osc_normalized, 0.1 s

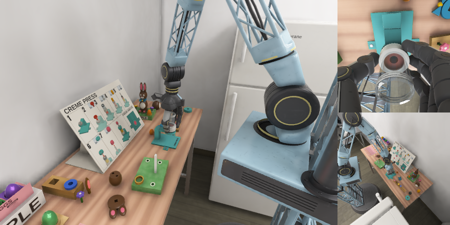R 525 -41 105, 1 -1 -100, 21 -98 1, 53, tips 0 -39 176, 30 23 178, 0 38 179, -30 23 178. Base. Camera 54 673 603, 50 -74 -45, -82 -57 3

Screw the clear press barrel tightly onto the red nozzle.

[0.000, 0.000, 0.000, 0.002, 0.001, -0.325, 0.50, 0.000, 0.010, -0.004, 0.000, 0.000, 0.000, 0.000, -0.014, -0.005, 0.000, 0.000, 0.000, 0.000, 0.000, 0.000]
